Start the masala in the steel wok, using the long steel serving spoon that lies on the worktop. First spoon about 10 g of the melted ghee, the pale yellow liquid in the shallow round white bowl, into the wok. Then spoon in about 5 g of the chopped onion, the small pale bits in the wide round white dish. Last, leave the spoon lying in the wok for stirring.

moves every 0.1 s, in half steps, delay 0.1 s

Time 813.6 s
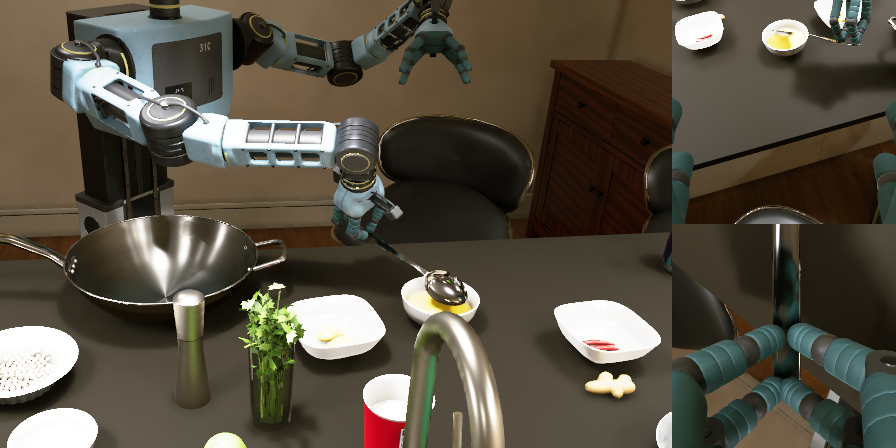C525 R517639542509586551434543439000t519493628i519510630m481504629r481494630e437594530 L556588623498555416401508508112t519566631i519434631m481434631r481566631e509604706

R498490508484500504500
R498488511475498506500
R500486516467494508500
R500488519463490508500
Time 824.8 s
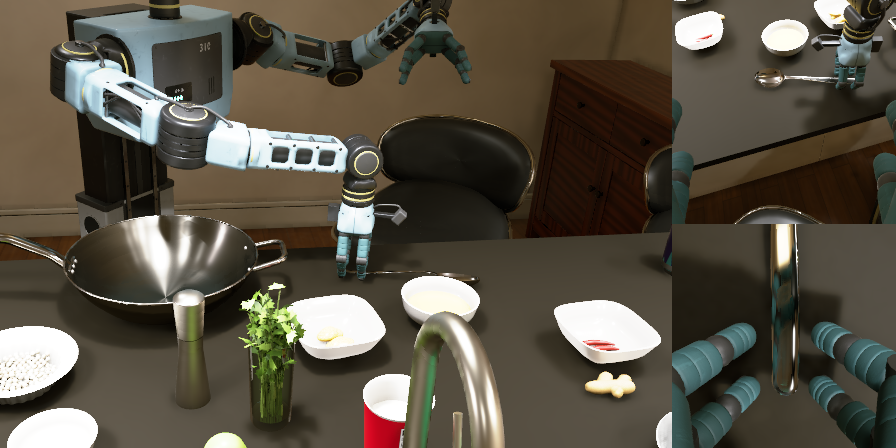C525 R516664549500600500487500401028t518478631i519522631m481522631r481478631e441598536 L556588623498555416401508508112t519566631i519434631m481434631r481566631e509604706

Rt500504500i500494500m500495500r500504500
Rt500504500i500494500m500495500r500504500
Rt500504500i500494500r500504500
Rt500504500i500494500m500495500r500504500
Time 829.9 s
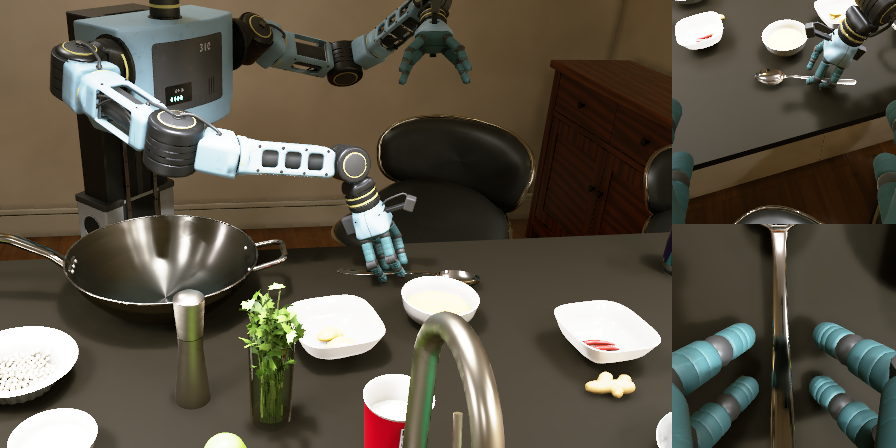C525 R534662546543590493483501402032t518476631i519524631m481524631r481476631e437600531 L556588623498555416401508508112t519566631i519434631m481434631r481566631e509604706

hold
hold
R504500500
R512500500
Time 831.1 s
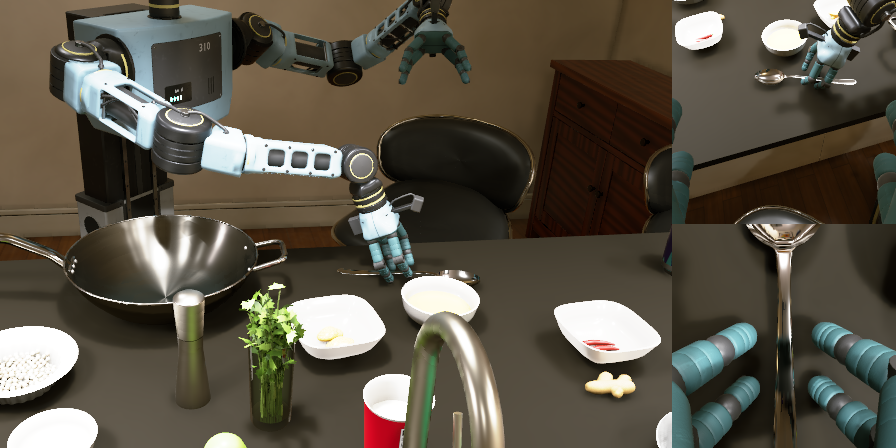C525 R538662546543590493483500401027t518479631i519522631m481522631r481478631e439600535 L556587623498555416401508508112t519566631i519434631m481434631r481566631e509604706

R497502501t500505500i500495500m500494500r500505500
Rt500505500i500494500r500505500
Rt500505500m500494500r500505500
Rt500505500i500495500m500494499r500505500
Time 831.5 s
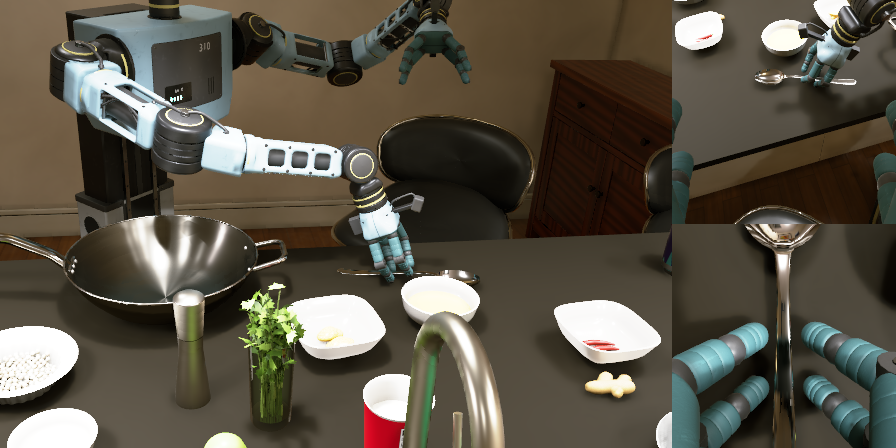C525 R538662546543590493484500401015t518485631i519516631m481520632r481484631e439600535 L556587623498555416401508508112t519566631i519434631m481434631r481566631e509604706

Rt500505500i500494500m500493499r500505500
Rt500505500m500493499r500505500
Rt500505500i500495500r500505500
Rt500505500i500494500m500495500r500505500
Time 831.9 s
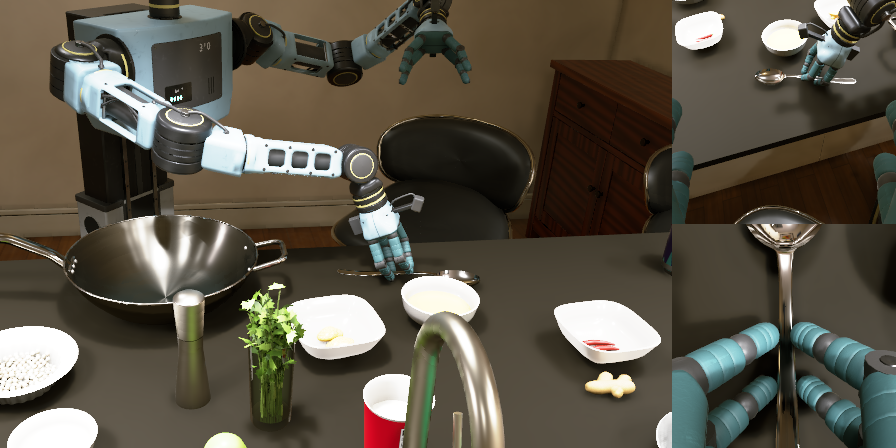C525 R538662546543590493484500401003t518491631i519510631m481515631r481488631e439600535 L556588623498555416401508508112t519566631i519434631m481434631r481566631e509604706

Rt500505500i500494500m500499500r500500499
Rt500501500i500498499m500497499r500503499
Rt500503498i500494497m500492497r500508497
Rt500502498i500496497m500494498r500507498
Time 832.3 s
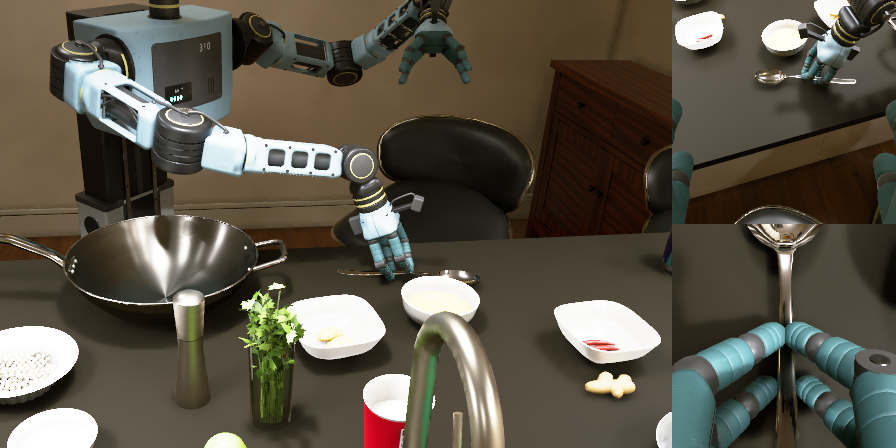C525 R538662546543590493484500401000t518494631i519507631m481515631r481489631e439600535 L556587623498555416401508508112t519566631i519434631m481434631r481566631e509604706

Rm500494498
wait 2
R497500498
R496498500
R495498501500504500500
R491498507500508500500
R487498513500516500500
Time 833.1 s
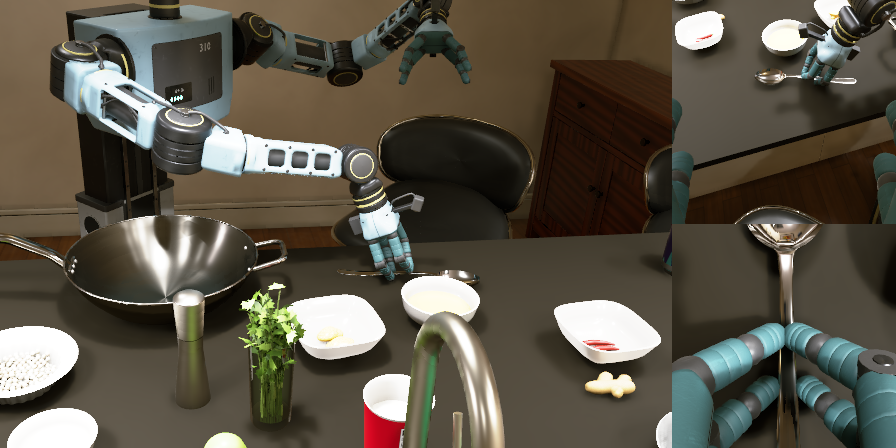C525 R538662546543590493483500402000t518494630i519507630m481515631r481490631e439600534 L556588623498555416401508508112t519566631i519434631m481434631r481566631e509604706

R482498522500524500500
R478498529501534498500
R474498536501540498500
R469498540500546500500
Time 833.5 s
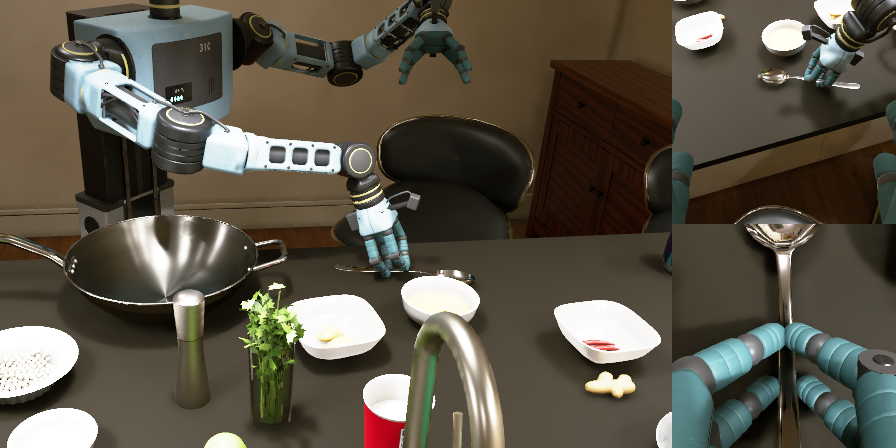C525 R535662550542590487469500405000t518494630i519507630m481515631r481490631e440600535 L556587623498555416401508508112t519566631i519434631m481434631r481566631e509604706

R468498541500548500500
R467498543500550500500
R468498541500552500500
R469500540500552500500
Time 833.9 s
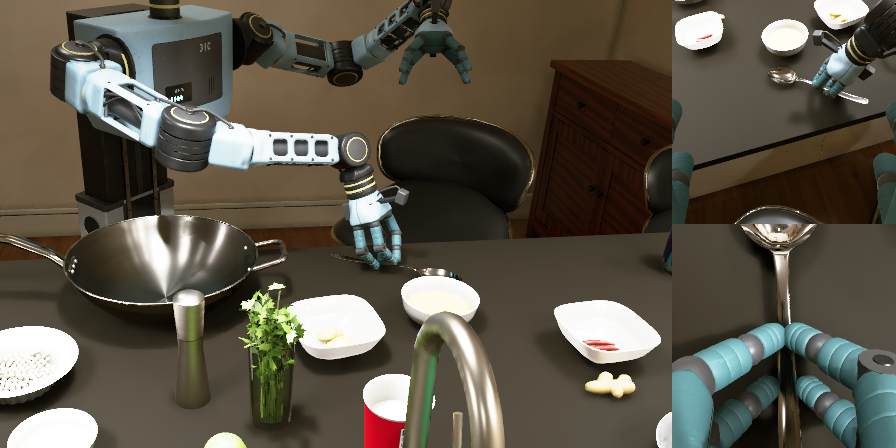C525 R531662556537590477446501416000t518494630i519507630m481515631r481490631e442600538 L556588623498555416401508508112t519566631i519434631m481434631r481566631e509604706

R471500536499552502500
R472500535499552502500
R473498533500552500500
R473498533500550500500
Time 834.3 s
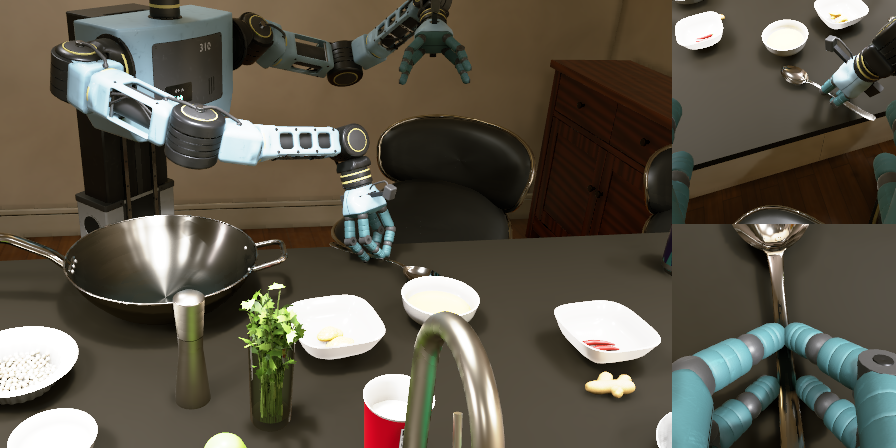C525 R527662561530590468426500432000t518494630i519507630m481515631r481490631e444600542 L556588623498555416401508508112t519566631i519434631m481434631r481566631e509604706

R474498531500548500500
R477498526500542500500
R481498524500536500500
R485498517500528500500
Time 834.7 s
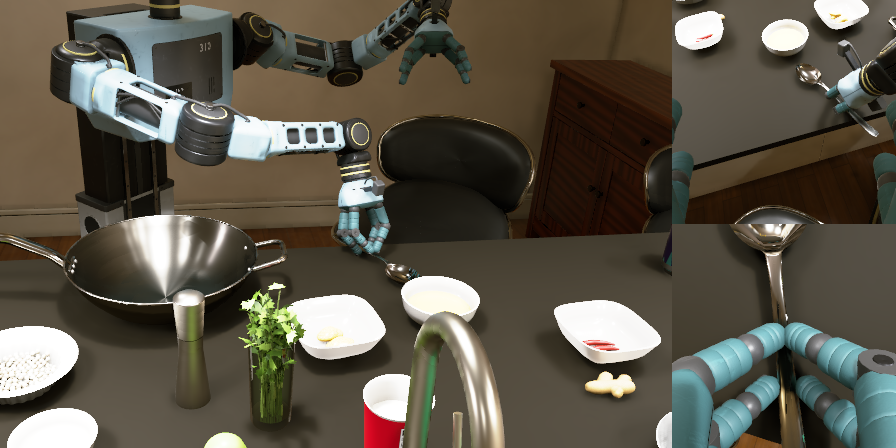C525 R523662567519590461410501457000t518494630i519507630m481515631r481490631e447601549 L556588623498555416401508508112t519566631i519434631m481434631r481566631e509604706

R488498512500520500500
Rt500497500i500502500m500498499r500501499
Rt500488501i500510501m500504500r500493500
R496500500t500483501i500516501m500509500r500487500
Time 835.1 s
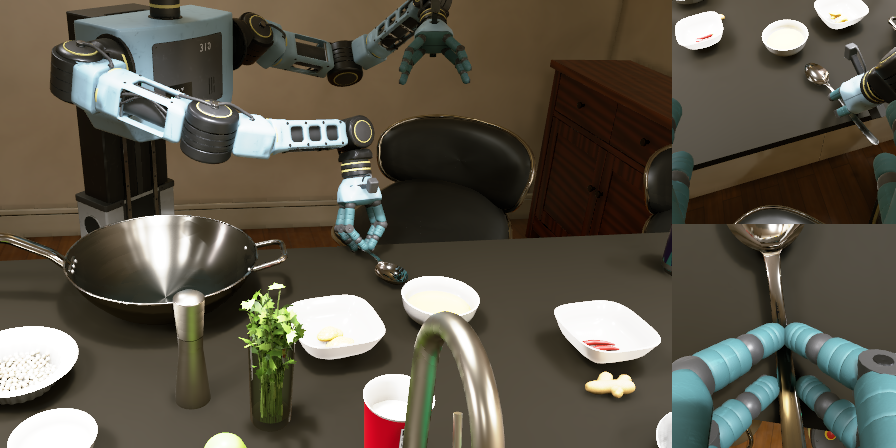C525 R522662569515590459406501467000t518493630i519507630m481515631r481489631e448601552 L556588623498555416401508508112t519566631i519434631m481434631r481566631e509604706

Rm500509500r500488500
Ri500509500m500506500
hold
hold
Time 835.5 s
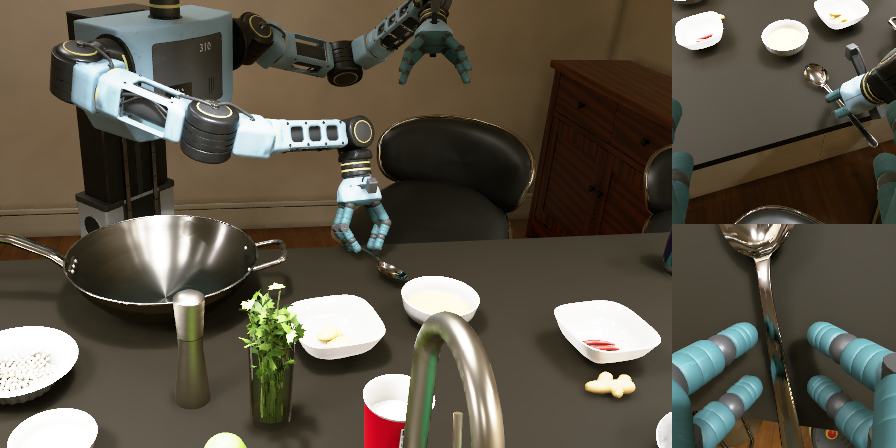C525 R522662569515590459406500467030t518477631i519523631m481523631r481477631e448602552 L556588623498555416401508508112t519566631i519434631m481434631r481566631e509604706

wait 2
R496498500
R496496502502500501500
R493492508505500503500
R490488517511500504500
R485486528519500507500
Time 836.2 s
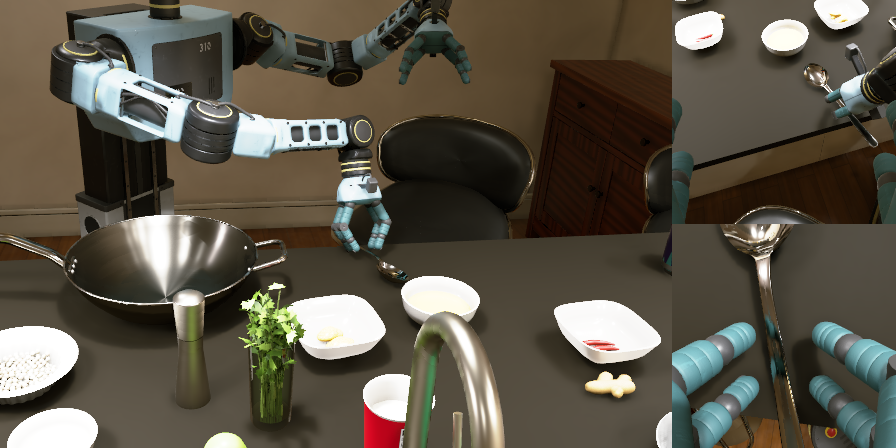C525 R521662569514591460406500467031t518476631i519524631m481524631r481476631e448601552 L556588623498555416401508508112t519566631i519434631m481434631r481566631e509604706

R479490543529500510500
R473496556538498514500
R470502566544498517500
R469506568546498516500
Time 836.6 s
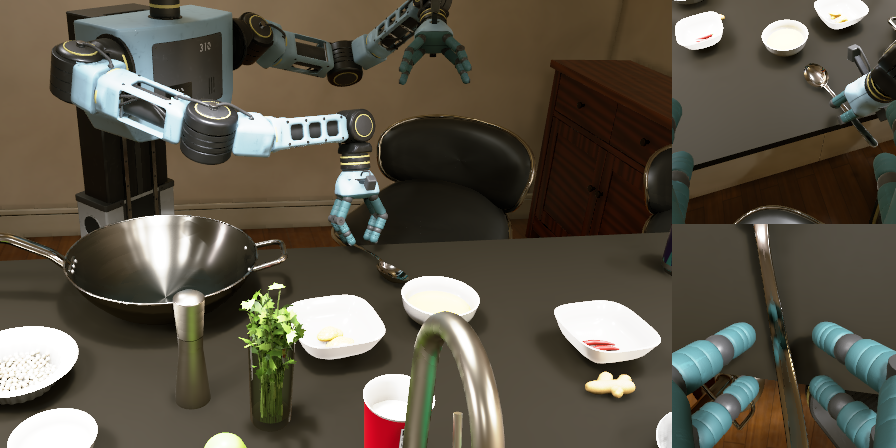C525 R518661577509596475406500467031t518476631i519524631m481524631r481476631e448602551 L556588623498555416401508508112t519566631i519434631m481434631r481566631e509604706

R473508561542500516500
R477510549534500513500
R483512532523500509500
R490510517
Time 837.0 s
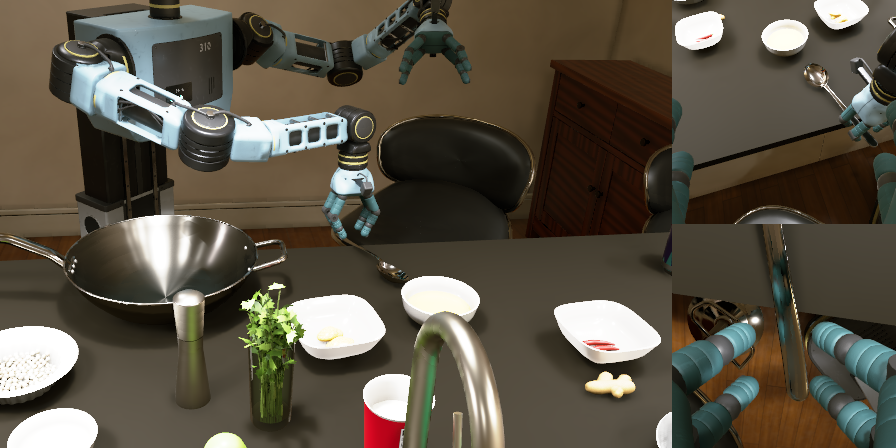C525 R515662586502600495406500466031t518476631i519524631m481524631r481476631e447605551 L556588623498555416401508508112t519566631i519434631m481434631r481566631e509604706

hold
hold
hold
hold
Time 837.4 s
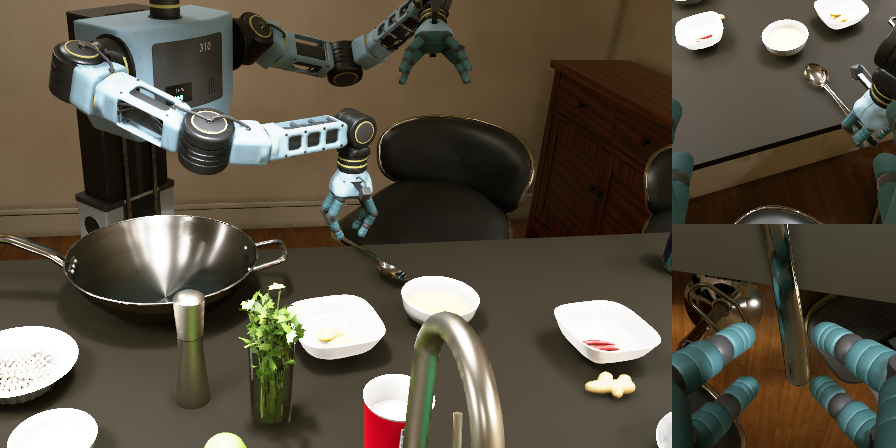C525 R514664588500600500406500466031t518476631i519524631m481524631r481476631e447606551 L556588623498555416401508508112t519566631i519434631m481434631r481566631e509604706

R496500500498498503500
R496500500496494507500
R496502500491490511500
R496504500489486514500
R493506500488486516500
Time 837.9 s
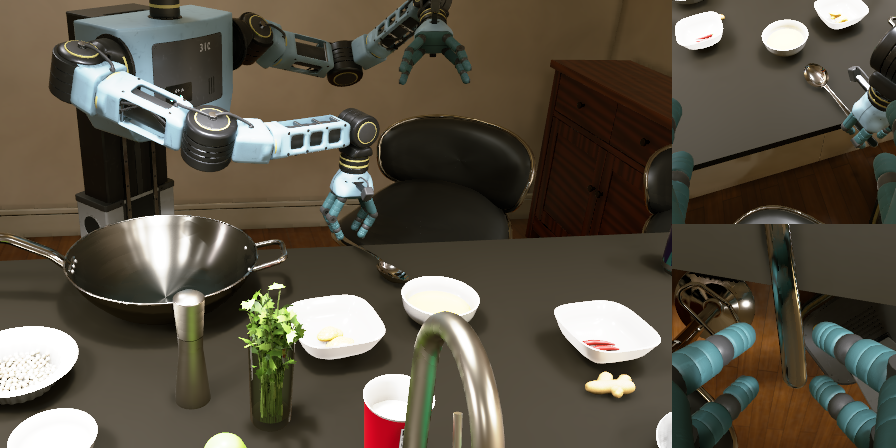C525 R514664588495600497408494462031t518476631i519524631m481524631r481476631e448605555 L556588623498555416401508508112t519566631i519434631m481434631r481566631e509604706

R493506500488486516500
R492510498491490511500
R492514498
R493516496498498503500
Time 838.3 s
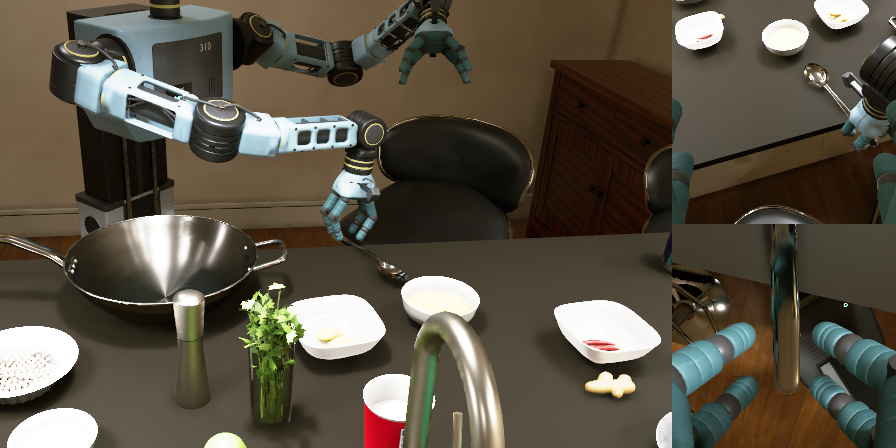C525 R513666588488599491411485457031t518476631i519524631m481524631r481476631e450604561 L556588623498555416401508508112t519566631i519434631m481434631r481566631e509604706

R495516497
hold
hold
hold
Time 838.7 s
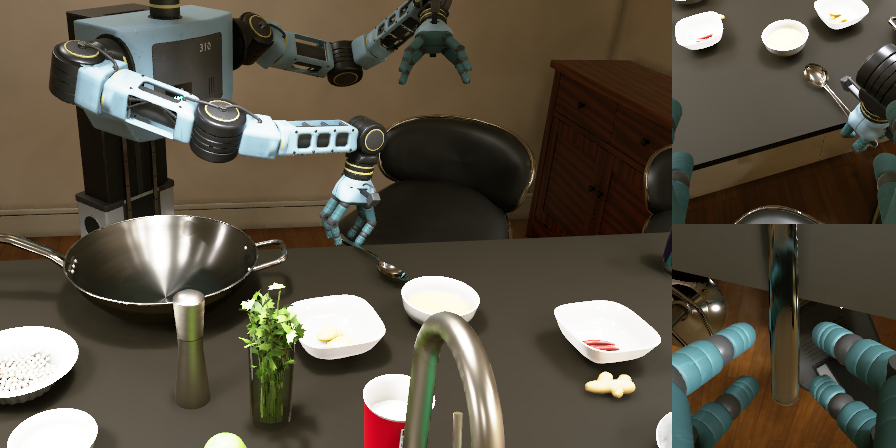C525 R513668588487599491411484457031t518476631i519524631m481524631r481476631e450604562 L556588623498555416401508508112t519566631i519434631m481434631r481566631e509604706

hold
Rt500506500i500495500m500494500r500506500
hold
R496498500t500506500i500495500m500494500r500506500
Rt500506500i500495500m500494500r500506500
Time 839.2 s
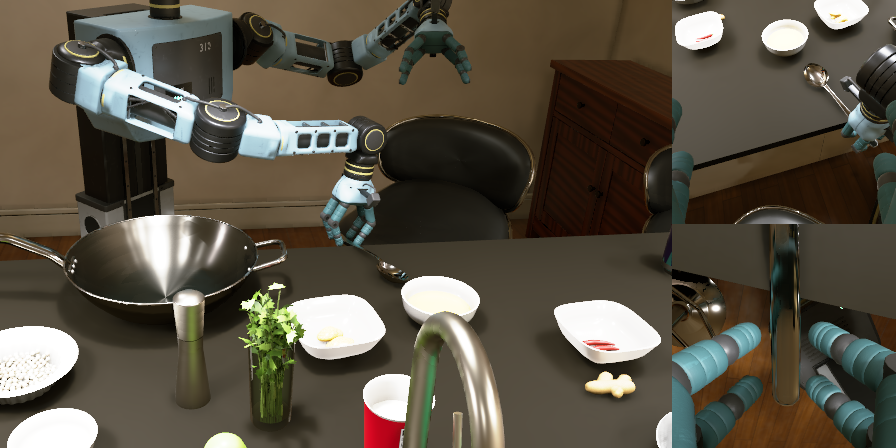C525 R513668588487599491411484457023t518481631i519520631m481519631r481480631e450604562 L556588623498555416401508508112t519566631i519434631m481434631r481566631e509604706

Rt500506500i500495500m500494500r500506500
Rt500506500i500495500m500494500r500506500
Rt500501500i500495500m500499500r500501500
Rt500504498i500495498m500493497r500506497
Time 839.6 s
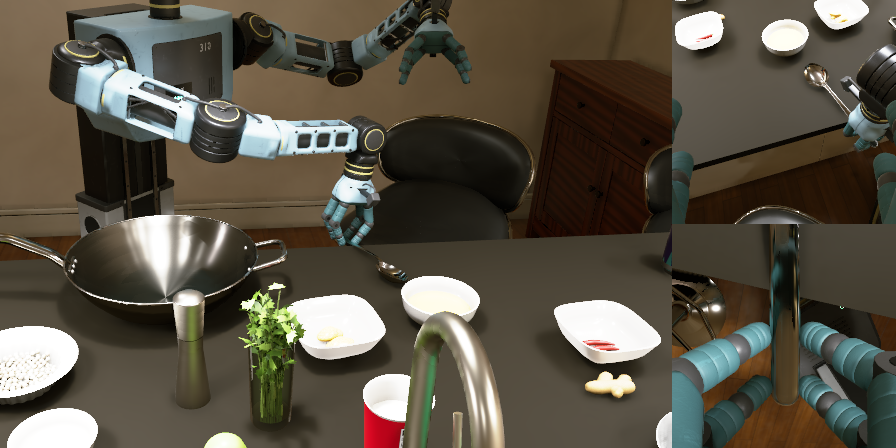C525 R513668588487599491411484457014t518486632i519516631m481516632r481485632e450604562 L556588623498555416401508508112t519566631i519434631m481434631r481566631e509604706

Rt500509496i500487495m500485494r500514494
Rt500514493i500481491m500478490r500521490
Rt500514494i500481491m500478490r500521490
Rt500509496i500487493
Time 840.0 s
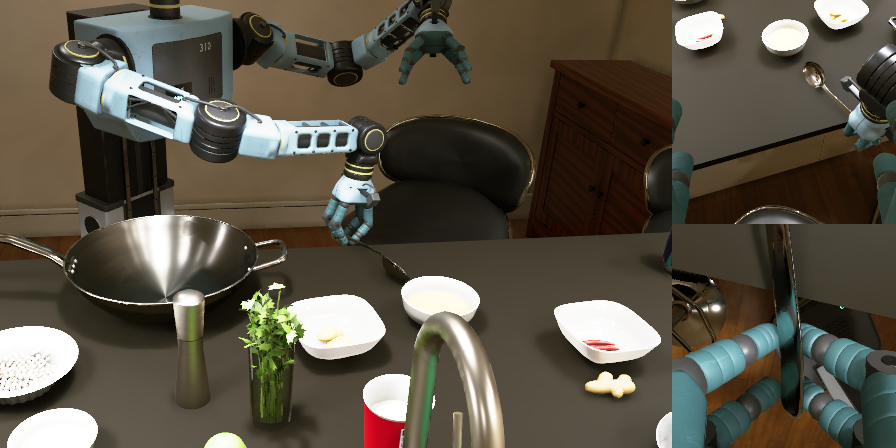C525 R513668588487599491411484457000t518494628i519506628m481504627r481496627e450604562 L556588623498555416401508508112t519566631i519434631m481434631r481566631e509604706

Ri500488494
Rr500512494
Rm500487493
Rt500499503i500502503m500501503r500498503
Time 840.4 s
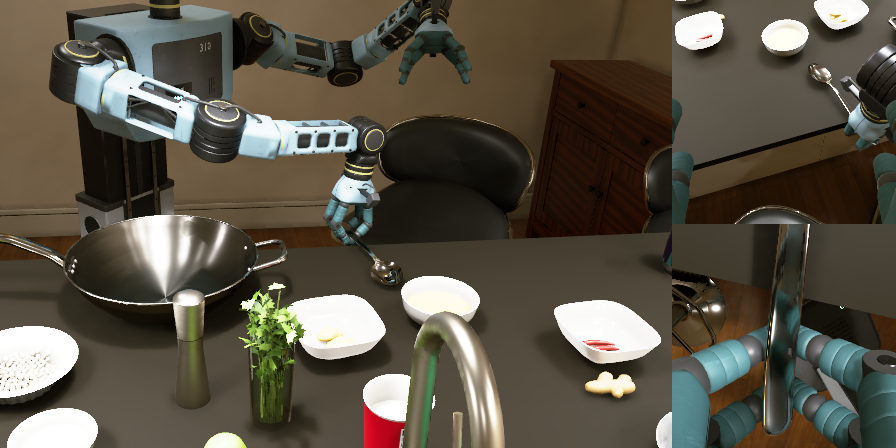C525 R513668588487599491411484457000t518495628i519506628m481506628r481495628e450604562 L556588623498555416401508508112t519566631i519434631m481434631r481566631e509604706

Rr500498503
Rt500501502i500500503m500499502r500500503
Rt500503500i500497501m500497500r500503501
Rt500501499i500499499m500498499r500501499
R500498500501502498500t500506497i500491495m500490495r500509495
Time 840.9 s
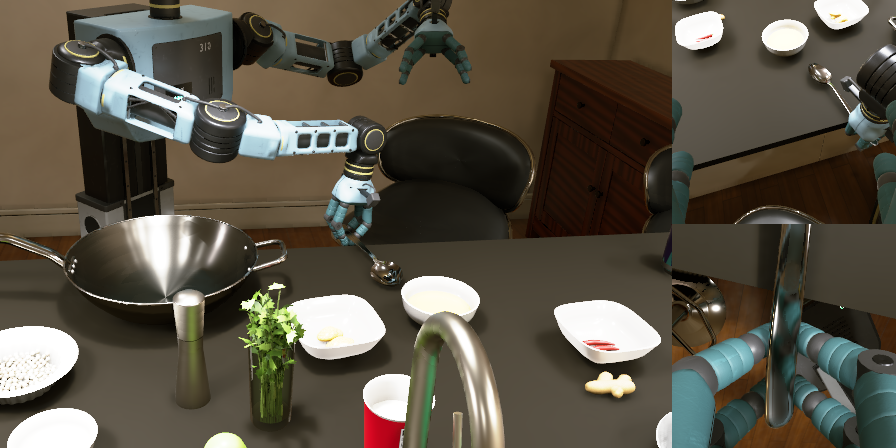C525 R513668588487599491411484457000t518494631i519508632m481507631r481493632e450604562 L556588623498555416401508508112t519566631i519434631m481434631r481566631e509604706

R503498502502506497500t500505497i500492496m500492496r500508496
R511498504503510490500t500503499i500496498m500495498r500504498
R519500507507516485500t500505498i500492496m500491496r500508496
R525500508507522481500t500510495i500484492m500484492r500516492
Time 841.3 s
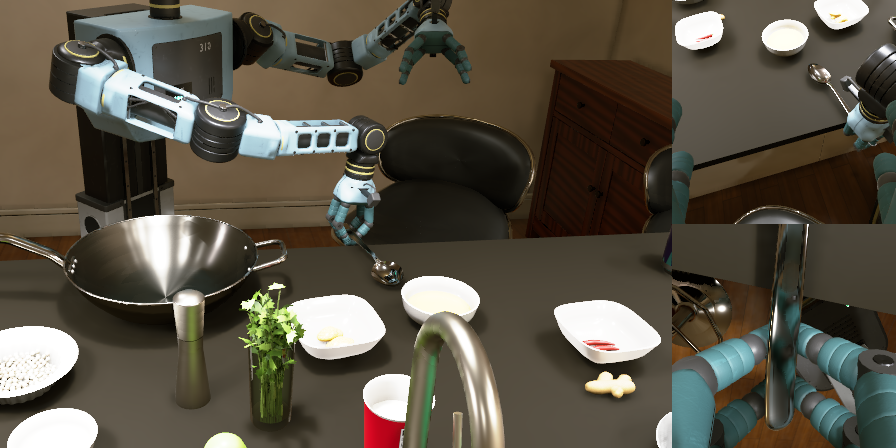C525 R514668589489599492409487460000t518495631i519508631m481506631r481493631e450604562 L556588623498555416401508508112t519566631i519434631m481434631r481566631e509604706

R529500510508526479500t500513493i500480489m500480489r500520489
R532500510509526477500i500481490
R533502508509526477500t500512494
R533504508507526476500
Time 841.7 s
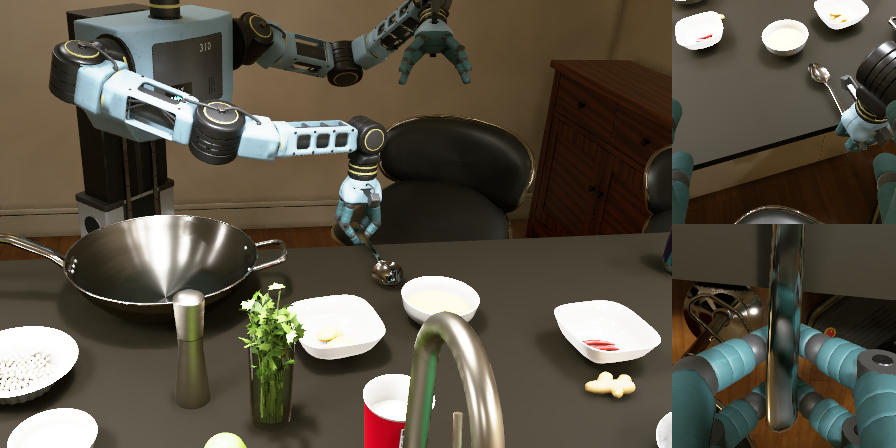C525 R521668590501600498403501474000t518496630i519507630m481505630r481494630e450605561 L556588623498555416401508508112t519566631i519434631m481434631r481566631e509604706

R534506506507528476500
R529506506506524478500
R526508504504520481500
R518508501504516486500
